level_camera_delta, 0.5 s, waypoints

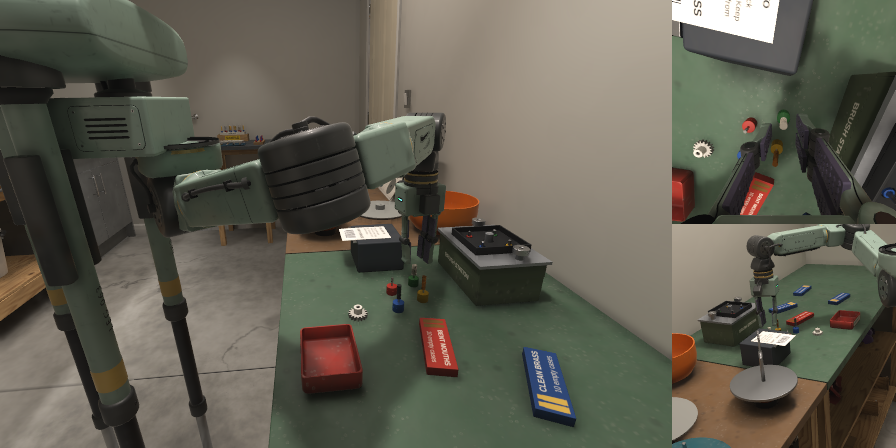R 161 306 647, 0 100 0, 95 0 30, 31. Base. Camera 382, -1 35 94, 100 2 0

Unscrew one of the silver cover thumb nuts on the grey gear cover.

R525446515500622500507 B500500500
